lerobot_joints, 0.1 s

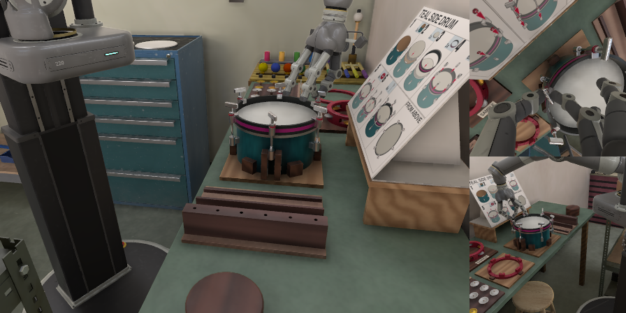R joints -69 65 -41 61 9 87 108, 511 499 181, -4 -15 -99, -19 -97 16, 7, tips 0 -16 176, 30 95 176, 0 15 179, -30 95 176. Torso joints 891. Base. Camera 954 -342 468, -59 65 -47, 75 66 -2
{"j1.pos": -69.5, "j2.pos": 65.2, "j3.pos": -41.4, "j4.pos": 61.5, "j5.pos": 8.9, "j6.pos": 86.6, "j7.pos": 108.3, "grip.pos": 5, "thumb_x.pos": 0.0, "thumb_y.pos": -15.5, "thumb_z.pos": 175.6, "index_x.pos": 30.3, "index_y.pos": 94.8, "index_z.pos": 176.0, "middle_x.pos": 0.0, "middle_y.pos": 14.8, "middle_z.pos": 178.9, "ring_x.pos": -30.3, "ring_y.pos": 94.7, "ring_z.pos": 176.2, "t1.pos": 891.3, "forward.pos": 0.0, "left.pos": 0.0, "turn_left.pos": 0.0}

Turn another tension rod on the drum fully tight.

{"j1.pos": -70.0, "j2.pos": 64.1, "j3.pos": -40.2, "j4.pos": 63.0, "j5.pos": 7.4, "j6.pos": 83.9, "j7.pos": 102.6, "grip.pos": 8, "thumb_x.pos": 0.0, "thumb_y.pos": -18.5, "thumb_z.pos": 175.5, "index_x.pos": 30.3, "index_y.pos": 94.9, "index_z.pos": 176.0, "middle_x.pos": 0.0, "middle_y.pos": 17.8, "middle_z.pos": 178.9, "ring_x.pos": -30.3, "ring_y.pos": 94.7, "ring_z.pos": 176.3, "t1.pos": 891.3, "forward.pos": -0.1, "left.pos": 0.0, "turn_left.pos": 0.0}
